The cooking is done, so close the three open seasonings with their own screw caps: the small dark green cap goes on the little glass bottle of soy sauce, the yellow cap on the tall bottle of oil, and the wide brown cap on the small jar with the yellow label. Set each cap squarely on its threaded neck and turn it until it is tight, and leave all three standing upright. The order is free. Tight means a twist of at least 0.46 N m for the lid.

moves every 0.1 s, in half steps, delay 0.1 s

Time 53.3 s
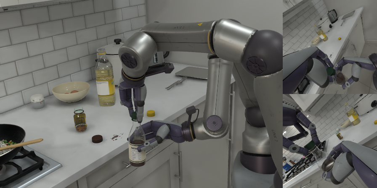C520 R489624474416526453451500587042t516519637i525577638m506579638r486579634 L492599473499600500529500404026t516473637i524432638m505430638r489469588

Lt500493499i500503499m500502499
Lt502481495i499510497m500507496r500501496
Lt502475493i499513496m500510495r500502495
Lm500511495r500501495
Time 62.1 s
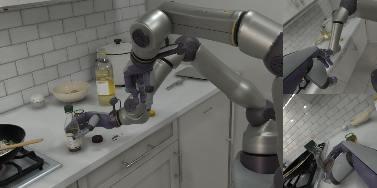C520 R430631514421532448445499583050t517516637i525581638m506584638r485583634 L498586462499600499537500407040t517477636i525420638m505420638r489469588

Rt500487500i502517500m500516500r499515500
Ri501512500r499512499
hold
Rr500503500
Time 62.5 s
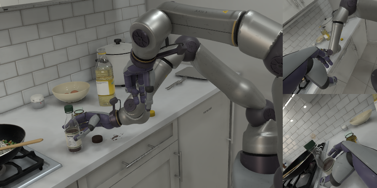C520 R430631514421532448445499583080t517503637i527599638m505600638r484599634 L498586462499600499537500407040t517477636i525420638m506420638r489469588

hold
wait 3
R518498510t500495500i501506500m500506500r499506500 Lt499506500i501494500m500494500
R537496522t500490500i501511500m500511500r499511500 L499502504t499510500i501490500m500490500
R554492536t500487499m500514500r499513500 L493504523503498503500
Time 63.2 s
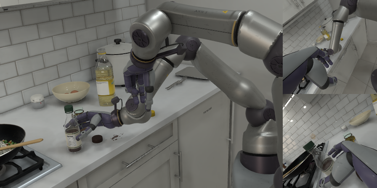C520 R433631516421532448445499583088t517499637i527603638m505604638r483604634 L498586462499600499537500407046t517479637i525417638m505417638r489469588

R563490544 L485506546507494507500t500506500
R568482556499506501500i501505499r500505500 L481508572512492511500
R567478566500510500500 L473512589516492515500
R566472573500516500500 L471514598518490516500
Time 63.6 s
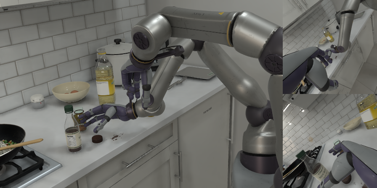C520 R446628526419531450447499585106t517488636i528613638m505616638r482616634 L494587474493600506541508409060t516487637i526410638m506410638r489469588

R563468576500518500500 L470514599518490516500
R562468578500520500500 L472514599516490515500
R563468579500520500500 L474516600516490515500
R563468579500520500500 L477518600515490513500
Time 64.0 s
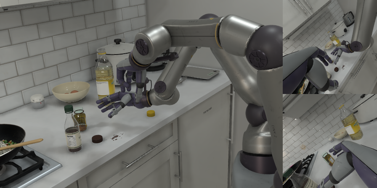C520 R460621543413531462459499591106t517488636i528615637m506616638r482616634 L487590496482597516546523414060t516487637i526410638m505410638r489469588

R560468576500520500500 L482522600512490511500
R557468574500520500500 L491526597509490508500
R556470572500518500500 L498528595506490505500
R559470575500520500500 L505532599503490500500
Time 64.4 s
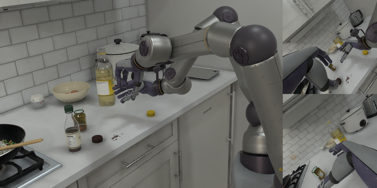C520 R473614561408531475473499596106t517488636i528615637m505616638r482616634 L483595517474594521550532419060t516487637i526410638m505410638r489469588

R562468578500520500500 L511536601501492496500
R563466579500520500500 L515538600500492494500
R562468578500520500500 L520542597497490492500
R563468579500522500500 L526544596492490488500
